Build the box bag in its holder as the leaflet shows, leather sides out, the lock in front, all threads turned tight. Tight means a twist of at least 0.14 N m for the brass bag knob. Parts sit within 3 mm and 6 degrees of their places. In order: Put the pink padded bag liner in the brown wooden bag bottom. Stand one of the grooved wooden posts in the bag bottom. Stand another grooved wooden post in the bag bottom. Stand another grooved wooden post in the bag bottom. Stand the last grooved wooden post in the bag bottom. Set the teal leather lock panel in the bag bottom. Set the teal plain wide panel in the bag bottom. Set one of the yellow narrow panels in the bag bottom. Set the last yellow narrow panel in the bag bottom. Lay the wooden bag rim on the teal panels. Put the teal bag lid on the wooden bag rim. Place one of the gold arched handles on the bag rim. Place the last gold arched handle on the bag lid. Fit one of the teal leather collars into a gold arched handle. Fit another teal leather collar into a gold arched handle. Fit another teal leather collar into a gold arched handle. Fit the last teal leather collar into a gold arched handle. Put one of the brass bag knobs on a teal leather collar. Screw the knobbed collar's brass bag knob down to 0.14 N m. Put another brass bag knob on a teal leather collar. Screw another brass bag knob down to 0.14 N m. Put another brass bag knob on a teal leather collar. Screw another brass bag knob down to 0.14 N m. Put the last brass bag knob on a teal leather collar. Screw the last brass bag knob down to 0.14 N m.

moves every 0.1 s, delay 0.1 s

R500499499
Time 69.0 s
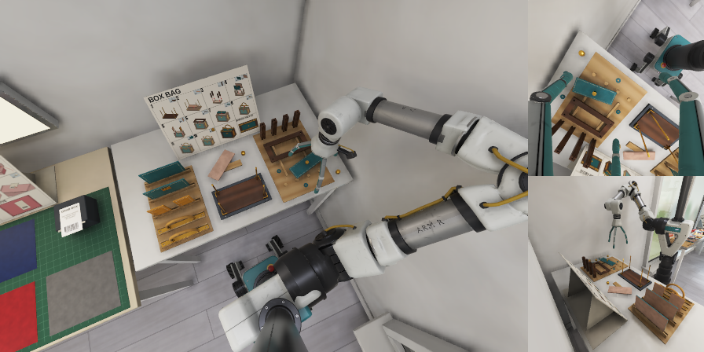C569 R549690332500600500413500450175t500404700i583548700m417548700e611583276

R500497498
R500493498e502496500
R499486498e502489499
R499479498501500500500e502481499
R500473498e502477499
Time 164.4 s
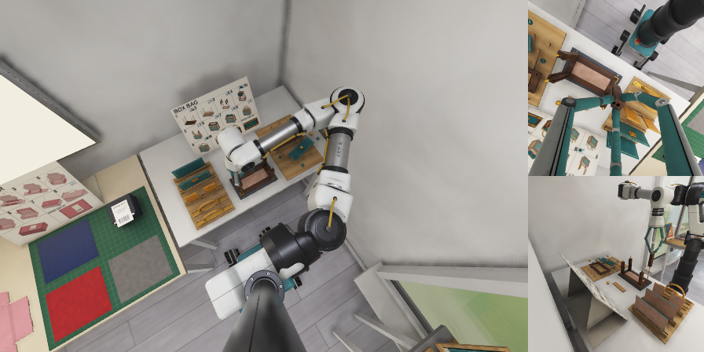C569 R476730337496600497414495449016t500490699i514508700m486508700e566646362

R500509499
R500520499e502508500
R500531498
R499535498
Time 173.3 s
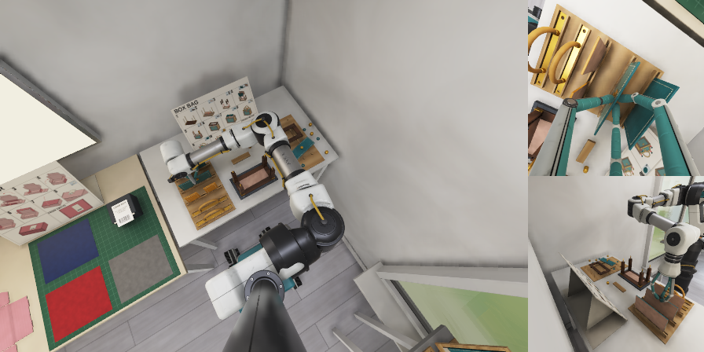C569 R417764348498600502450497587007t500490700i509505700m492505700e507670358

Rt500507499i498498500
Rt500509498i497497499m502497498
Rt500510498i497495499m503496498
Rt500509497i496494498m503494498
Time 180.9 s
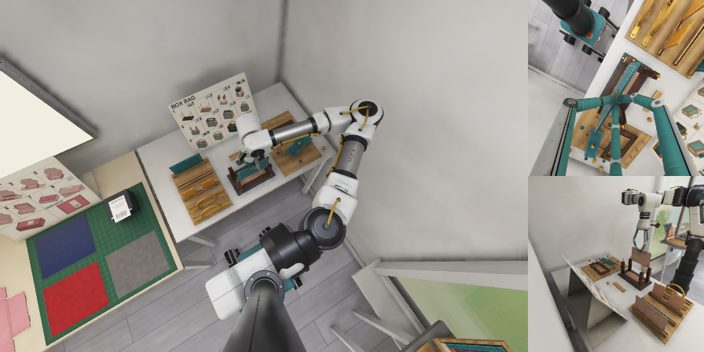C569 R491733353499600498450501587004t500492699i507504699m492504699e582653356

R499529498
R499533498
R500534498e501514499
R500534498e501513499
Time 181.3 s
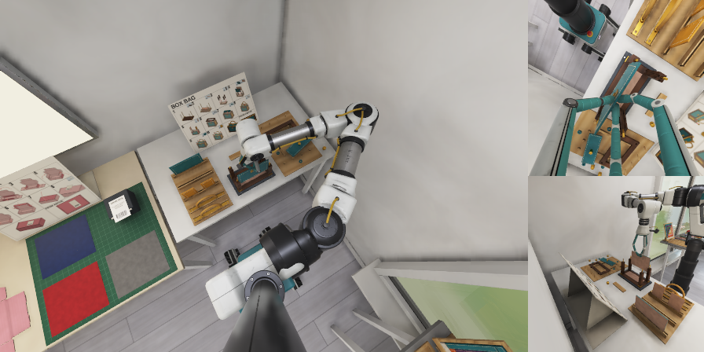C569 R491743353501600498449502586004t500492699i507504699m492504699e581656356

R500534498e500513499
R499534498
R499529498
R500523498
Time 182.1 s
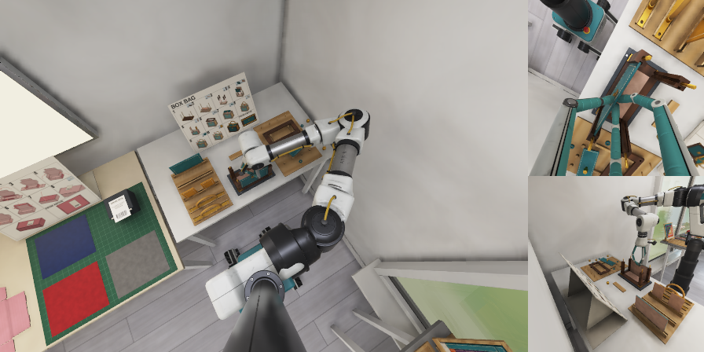C569 R491760353500600498449502586004t500492699i507504699m492504699e579664356

hold
Rt500501500i500500501m500501500
Rt500501500i500500501m500500501
Rt500499500i501500500m499500500
Rt500499500i501500499m498500500
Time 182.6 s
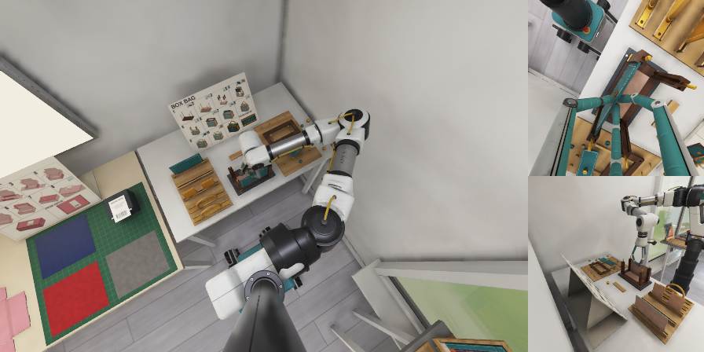C569 R491760353500600498449502586006t500491700i508505700m492505700e579664356

Rt500498499i502500499
Rt500498500i503501500m497501500
Rt500492500i508504500m493504500
hold
hold
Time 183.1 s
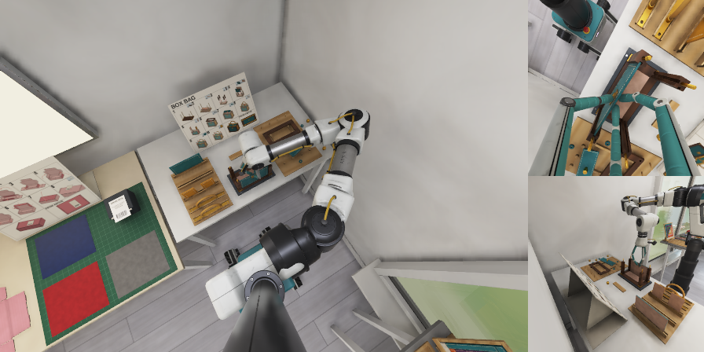C569 R491760353500600498449502586015t500486700i512507699m488507699e579664356

hold
hold
hold
R500485498t500497500i503502500m497502500
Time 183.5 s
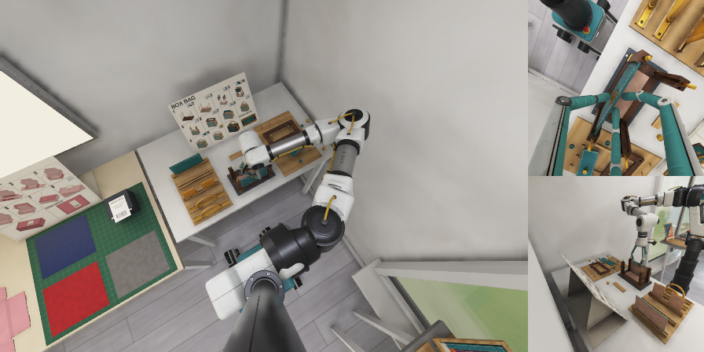C569 R491760353500600498449502586025t500481700i517509699m484509700e579664356

R498471499
R489457501
R477453504t500499500e486479508
R458465507e465483515
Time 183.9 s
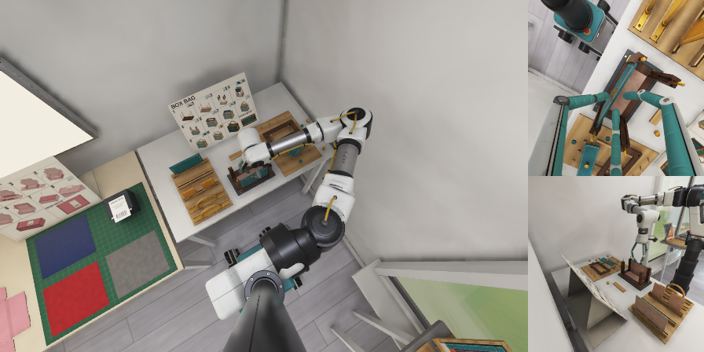C569 R490753353500600498449501586031t500478700i519511699m481511700e579662357

R443481510500501500500
R434493511
R430497512501501500500
R431500512
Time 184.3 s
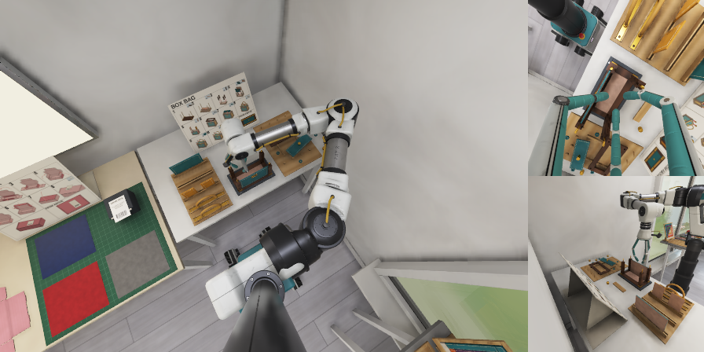C569 R474744356500600498450502586032t500478700i520511699m481511700e564657362

R431502512
R431505513e435505502
R430506513e436503499
R430507512
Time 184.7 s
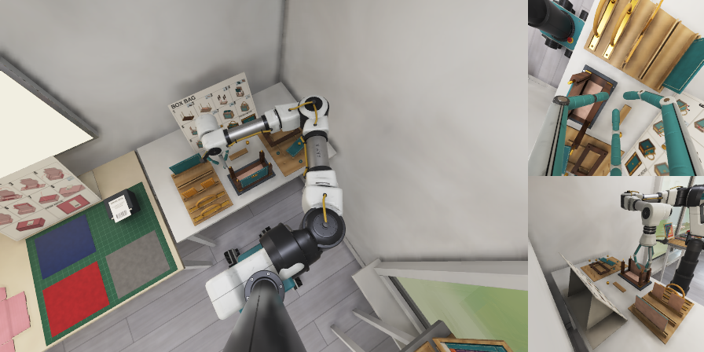C569 R452745361501600499450502587032t500478700i520511699m481511700e542659365

R431507512
R431505513502500501500
R432505512
R436506511
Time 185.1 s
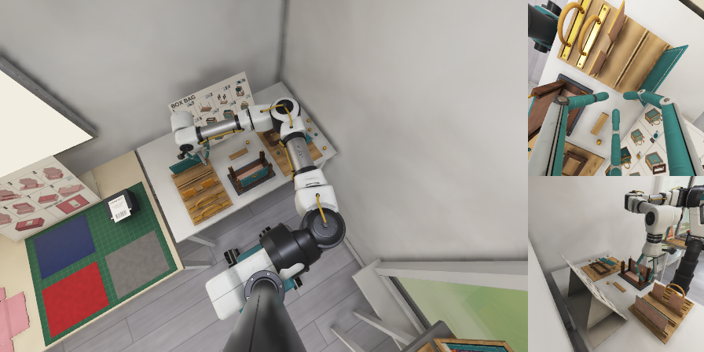C569 R429746366501600498450502587032t500478700i520511699m481511700e519660362

R443505510
R454504508e451505477
R465502506e462502480
R479501503
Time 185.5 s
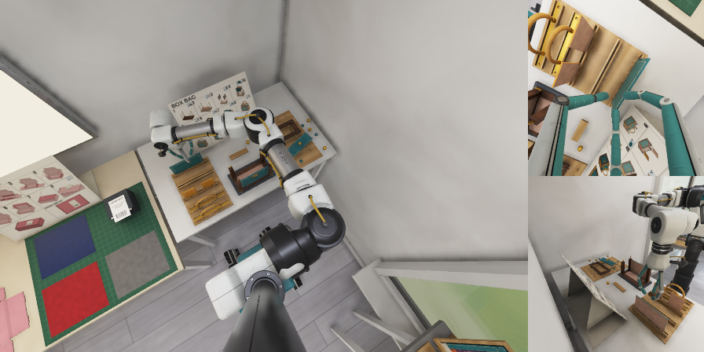C569 R410749370501600499450501587032t500478700i520511699m481511700e499663355

hold
hold
hold
hold
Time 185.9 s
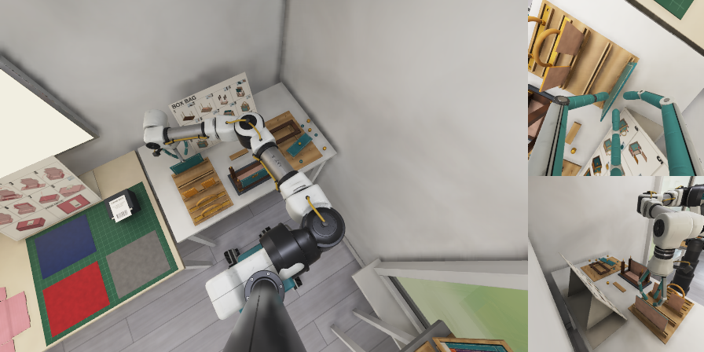C569 R405751371500600500450500587032t500478700i520511699m481511700e494664352

hold
R498507500499500499500
R497516501498500499500
R497524500
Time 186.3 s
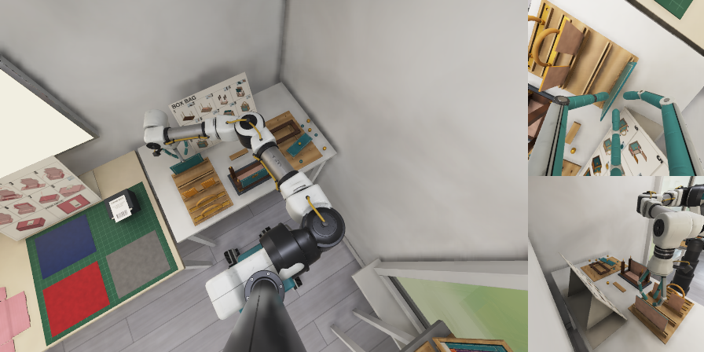C569 R404751371500600500450500587032t500478700i520511699m481511700e494664352

R497525499499500499500
R499522499
R500516499
R500510499
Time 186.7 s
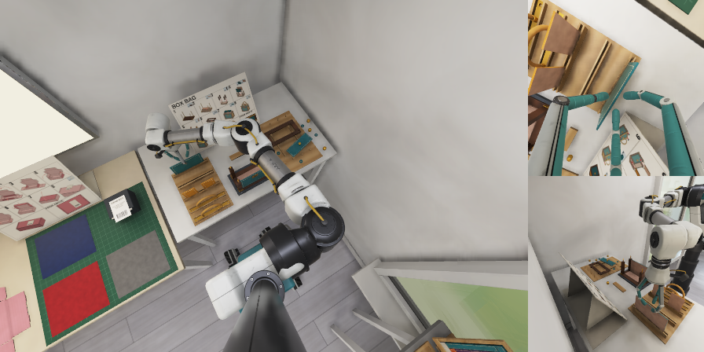C569 R404759372501600498450503587032t500478700i520511699m481511700e490669349

R500504498500500500500
hold
hold
Rt500509501i491495501m509495500
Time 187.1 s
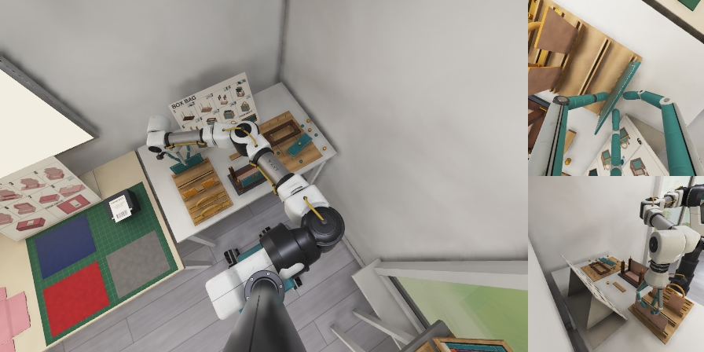C569 R404762372502600497450503587032t500478700i520511699m481511700e490670348

Rt500508501i492496501
Rt500509500i491495500m509495500
Rt500509499i494497499m505497500
hold
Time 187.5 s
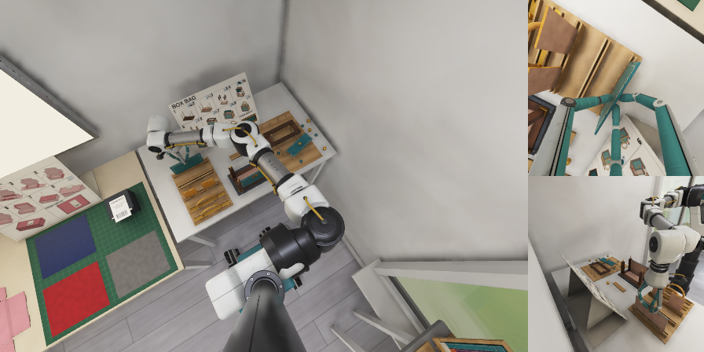C569 R404762372502600497450503587010t500488700i510506700m491505700e490670348

hold
Rt500506499i498498500m503498499
Rt500508498i497496500m504496498
Rt500509497i496495499m504495498
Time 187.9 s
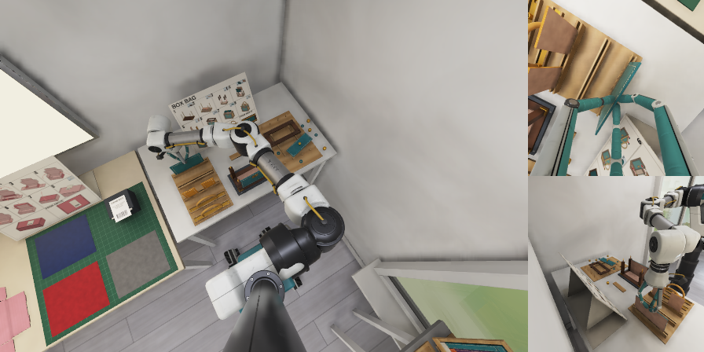C569 R404762372502600497450503587006t500492700i508506700m492506700e490670348

Rt500509496i496493498m505493497
Rt500510495i496492497m505492497
Ri496491497m505491497
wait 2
R500487498
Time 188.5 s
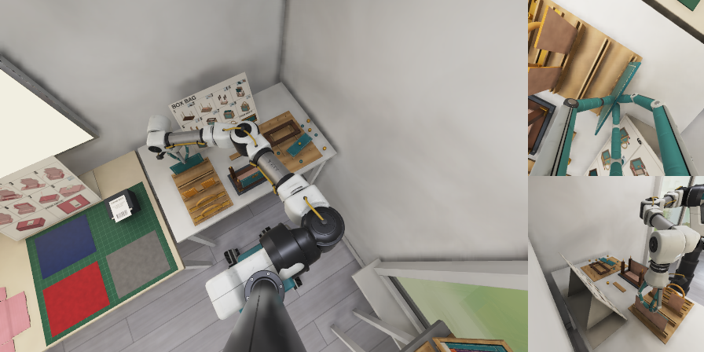C569 R404762372502600497450503587004t500492699i508504700m492505699e490670348

R500475498500499500500
R500465498500494500500e503480505
R502463498500488500500
R504466499500482500500
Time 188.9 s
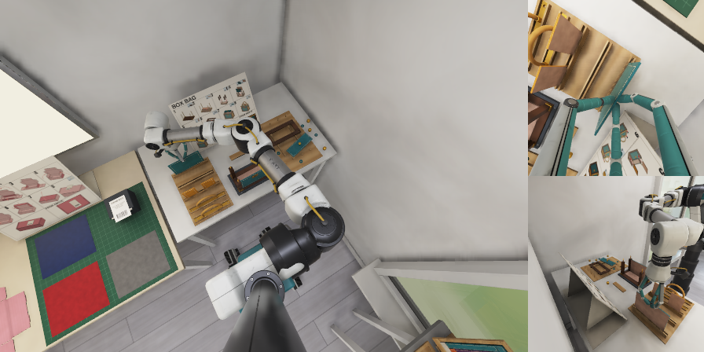C569 R404754371501600497447503585004t500492699i508504700m492504699e491667349

R508471498500478500500
R512476498500476500500
R515479498500475500500
R518481498500475500500
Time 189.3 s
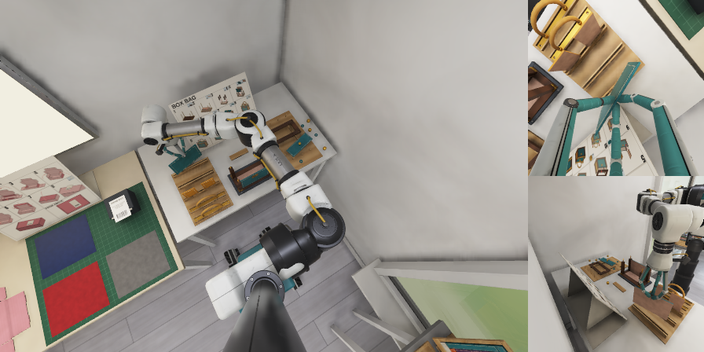C569 R407745372502600498428502569004t500492699i508504700m492504699e494661352

R520483498500475500500
R522486497500475500500e522490511
R523486498500475499500
R523486498500475499500
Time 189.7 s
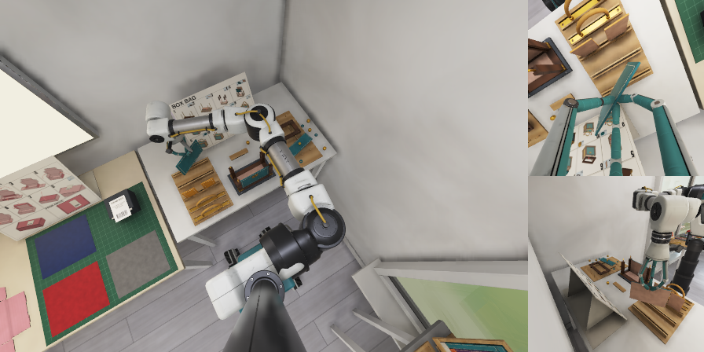C569 R413740371502600499411502546004t500492699i508504700m493504699e502659356

R522487498500475500500
R522487498500476500500
R522487498500476500500
R522486497500475500500
